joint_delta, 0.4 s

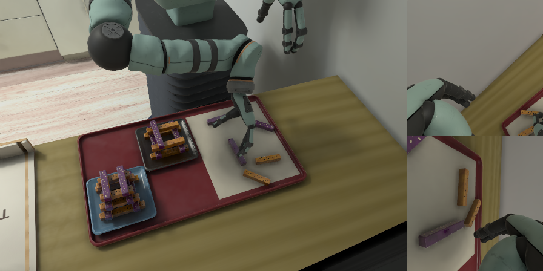R joints 79 37 -81 105 76 -121 98, 507 -119 914, 8 -60 -80, 96 26 -10, 81, tips 13 -10 103, 18 86 105, 3 90 106. L joints 120 34 -75 91 114 -108 118, 490 -50 1186, 0 0 -100, -100 0 0, 81, tips 13 10 103, 18 -89 104, 3 -89 105. Torso joints 260. Camera 858 -378 1497, -53 28 -80, 42 91 5

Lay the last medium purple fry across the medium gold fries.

R527358454319594341686500t500500500i500504498m500500500 L500500500500500500500500
